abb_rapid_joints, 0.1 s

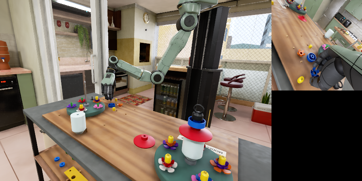R joints 22 20 94 38 -104 -70, 589 -70 53, 0 0 -100, 49 87 0, 29, tips 20 32 149, 31 80 150, 8 79 150, -13 48 74. Torso joints 715. Base. Camera 725 826 345, -33 -91 -26, -94 33 3
MoveAbsJ [21.9,19.8,93.9,38.2,-104.4,-69.8], vmax, fine, tool0;
g_MoveTo 29.2;
Set_thumb [19.8,31.6,148.8];
Set_index [30.9,80.4,149.7];
Set_middle [8.1,79.4,149.8];
Set_ring [-13.1,48.5,74.3];
Set_torso [715.3];
Set_base [0.0,0.0,0.0];

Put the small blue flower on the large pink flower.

MoveAbsJ [17.8,19.2,97.9,37.4,-104.1,-63.5], vmax, fine, tool0;
g_MoveTo 14.6;
Set_thumb [19.8,39.6,146.8];
Set_index [30.5,76.8,149.0];
Set_middle [8.1,75.7,148.8];
Set_ring [-13.1,48.5,71.3];
Set_base [0.1,0.0,0.0];
